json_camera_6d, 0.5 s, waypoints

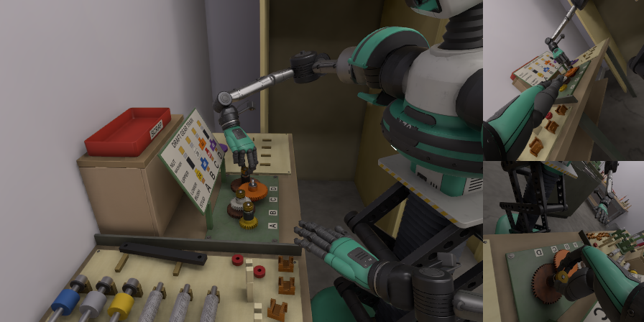R 14 24 955, 2 88 47, 56 38 -74, 18, tips 17 30 124, 24 62 124, 6 65 125, -10 43 56, -22 42 51. L 188 224 619, -21 60 77, 49 75 -45, 28, tips 55 -104 74, 26 -140 101, 5 -153 102, -18 -145 97, -40 -122 85. Base. Camera 547, -3 -88 -47
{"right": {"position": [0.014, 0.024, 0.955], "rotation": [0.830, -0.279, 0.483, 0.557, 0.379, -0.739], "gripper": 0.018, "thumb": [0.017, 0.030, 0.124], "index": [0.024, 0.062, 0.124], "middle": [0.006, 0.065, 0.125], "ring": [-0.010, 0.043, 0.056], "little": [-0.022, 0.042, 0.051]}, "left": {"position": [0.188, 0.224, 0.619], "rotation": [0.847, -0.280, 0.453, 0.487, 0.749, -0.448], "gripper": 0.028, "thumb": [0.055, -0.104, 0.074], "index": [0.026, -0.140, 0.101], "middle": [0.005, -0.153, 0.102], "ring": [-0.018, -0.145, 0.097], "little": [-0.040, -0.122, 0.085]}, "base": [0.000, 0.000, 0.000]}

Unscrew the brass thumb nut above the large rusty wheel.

{"right": {"position": [0.011, 0.026, 0.953], "rotation": [0.389, -0.439, 0.810, 0.921, 0.160, -0.355], "gripper": 0.017, "thumb": [0.017, 0.030, 0.124], "index": [0.024, 0.063, 0.125], "middle": [0.006, 0.065, 0.126], "ring": [-0.010, 0.043, 0.056], "little": [-0.022, 0.042, 0.051]}, "left": {"position": [0.188, 0.225, 0.618], "rotation": [0.847, -0.281, 0.452, 0.488, 0.750, -0.447], "gripper": 0.029, "thumb": [0.056, -0.104, 0.074], "index": [0.026, -0.143, 0.097], "middle": [0.005, -0.153, 0.102], "ring": [-0.018, -0.145, 0.097], "little": [-0.040, -0.122, 0.085]}, "base": [0.000, 0.000, 0.001]}
